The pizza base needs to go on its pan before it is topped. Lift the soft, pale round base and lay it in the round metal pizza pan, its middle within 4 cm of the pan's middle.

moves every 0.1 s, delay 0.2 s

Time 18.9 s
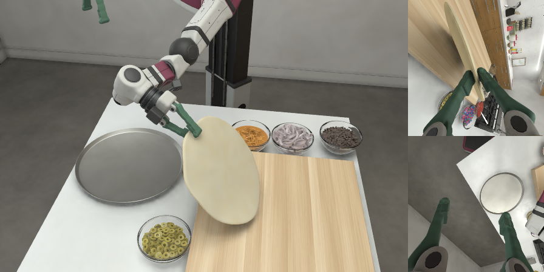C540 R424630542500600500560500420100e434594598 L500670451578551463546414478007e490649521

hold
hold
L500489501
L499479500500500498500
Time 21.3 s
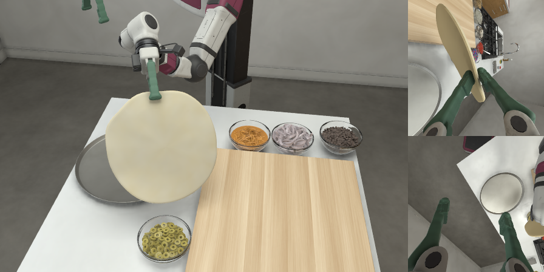C540 R424630542500600500560500420100e434594598 L473652464515550415509414450007e497670532

L481500511500517500500
L481500511499518500500
L481502511499518499500
L481502511499517499500
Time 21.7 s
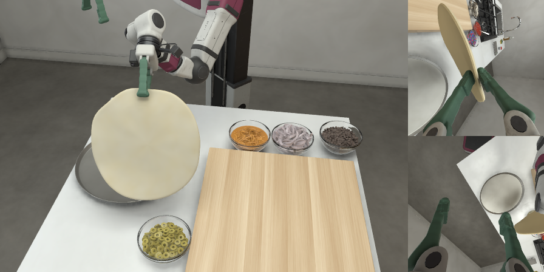C540 R424630542500600500560500420100e434594598 L465652468493551414495414449007e498672535

L480503512498517500500
L479504513498518500500
L478506514499518501500
L479508515499517501500
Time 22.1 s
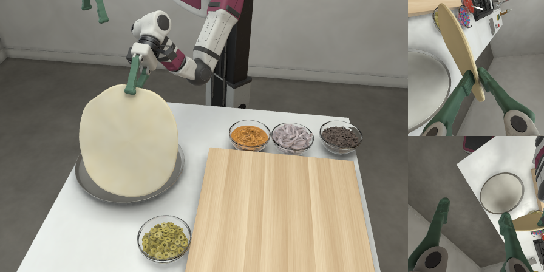C540 R424630542500600500560500420100e434594598 L456654473471550419480414454007e500676537

L483511515499515501500
L488514514499513500500
L492513511499510500500
L495511509500507501500
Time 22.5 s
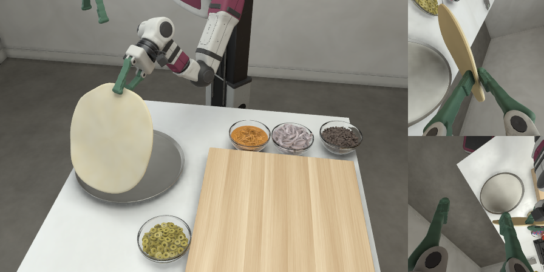C540 R424630542500600500560500420100e434594598 L447658479451549428470413461007e503679540

L497506505500504501500
hold
hold
hold
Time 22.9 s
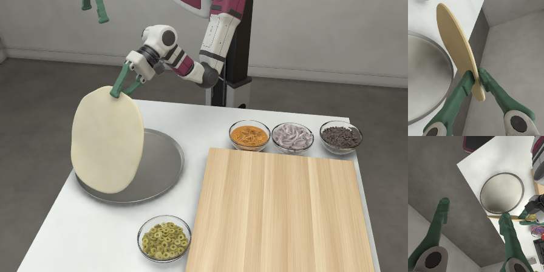C540 R424630542500600500560500420100e434594598 L444663482443549434466413465007e506682543

hold
L501499501
hold
hold
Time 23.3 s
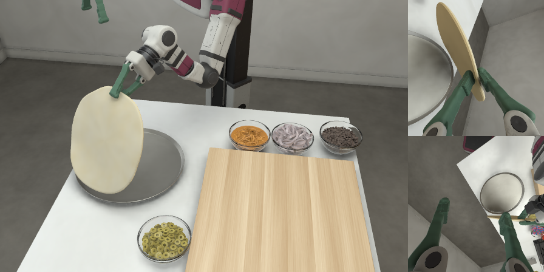C540 R424630542500600500560500420100e434594598 L444663482443549435466413465007e506682543

hold
L500508506499503501500
L502519511499506502500
L510526516499507502500
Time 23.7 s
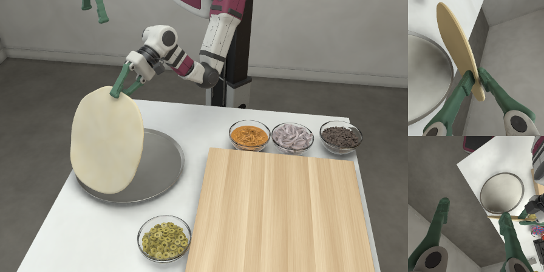C540 R424630542500600500560500420100e434594598 L444663482443549434466413465007e506682543

L518530521500505501500
L523531524501503500500
L525531524501502499500
L524533523502501499500
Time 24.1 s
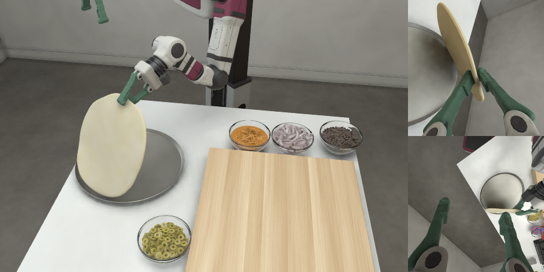C540 R424630542500600500560500420100e434594598 L448674489437548440464412468007e516689553

L522536521503500498500
L519538519504500497500
L517540517504500496500
L516542515505500495500
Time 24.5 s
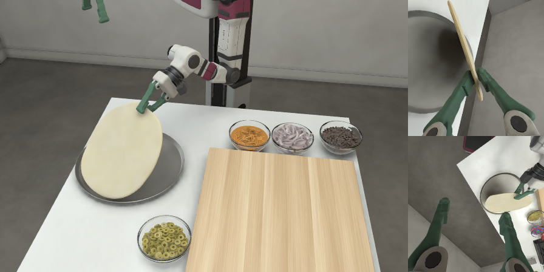C540 R424630542500600500560500420100e434594598 L459689499437551442462414466007e527694570

L514542513506500494500
L510539510505500494500
L508535507505500494500
L506530505505500494500
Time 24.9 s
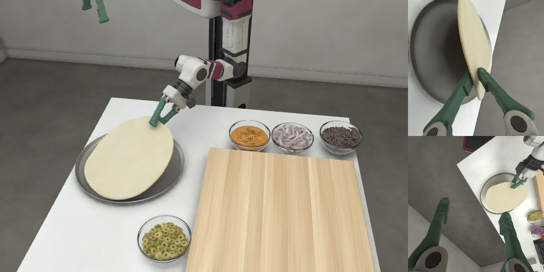C540 R424630542500600500560500420100e434594598 L466708506441560446456420460007e533695582

L504525504505500495500
L502518503504500496500
L502513502503500496500
L501507501
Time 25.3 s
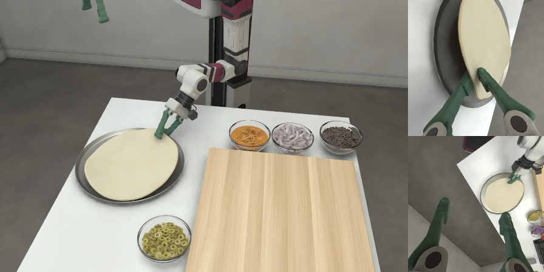C540 R424630542500600500560500420100e434594598 L468722508446568450450426455007e534695584

hold
hold
L500500500501500499514
hold
hold
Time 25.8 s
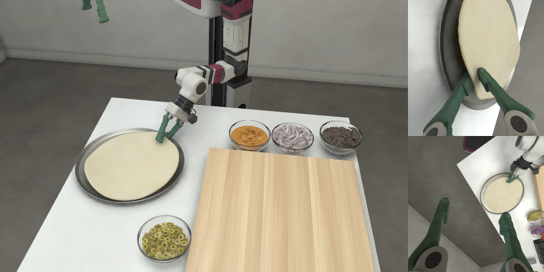C540 R424630542500600500560500420100e434594598 L469725509448570452448429453007e533695584

hold
hold
hold
L500499501
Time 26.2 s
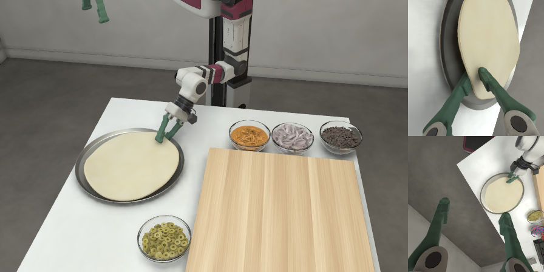C540 R424630542500600500560500420100e434594598 L469725509448571452447429453014e533695584

L503495503
L506491506500500500504
L510487509
L512483511500500500523
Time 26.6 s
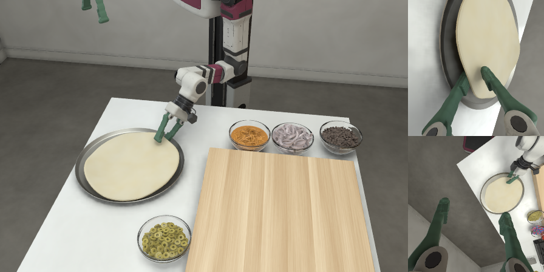C540 R424630542500600500560500420100e434594598 L469724509448571452447430452022e533695584

L514480513499499500500
L514477513498498500540
L513476512498497499539
L511477510497496499540
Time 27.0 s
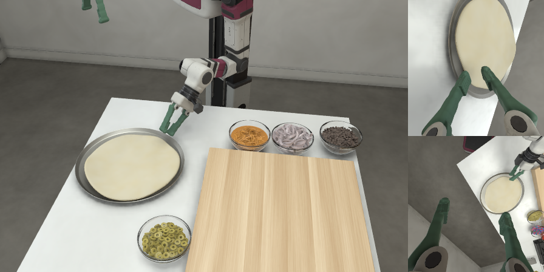C540 R424630542500600500560500420100e434594598 L474717514448571452448429453026e535694590

L506485505498497499537
L502494501499499499500
hold
hold
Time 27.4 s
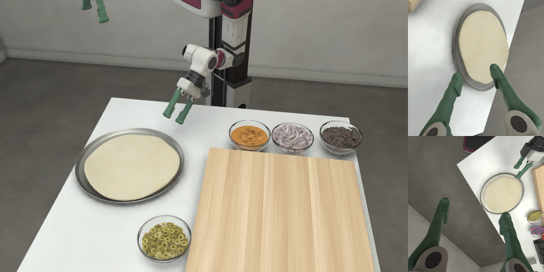C540 R424630542500600500560500420100e434594598 L479708518452569447449428453061e531693597

hold
hold
hold
hold
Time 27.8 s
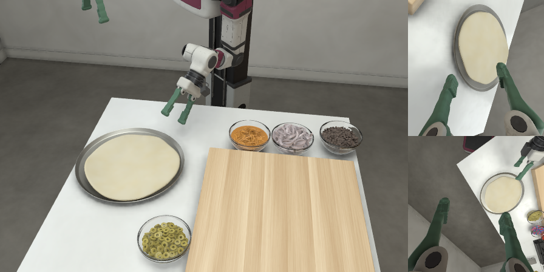C540 R424630542500600500560500420100e434594598 L479708518452569446449428453080e531693597

hold
hold
hold
hold
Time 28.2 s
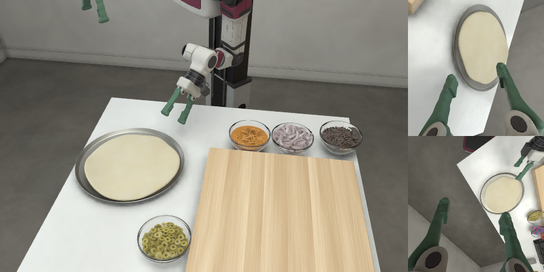C540 R424630542500600500560500420100e434594598 L479707518452569446449428453080e531693597

hold
hold
hold
hold
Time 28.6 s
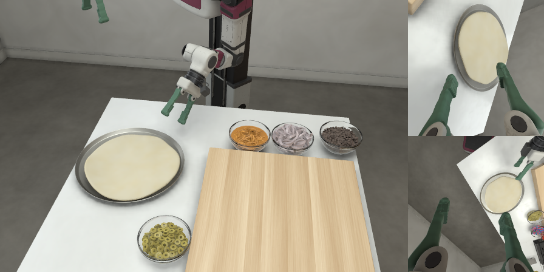C540 R424630542500600500560500420100e434594598 L479708518452569446449428453080e531693597

hold
hold
hold
hold
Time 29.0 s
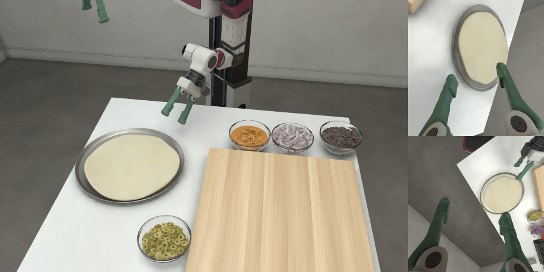C540 R424630542500600500560500420100e434594598 L479707518452569446449428453080e531693597

done
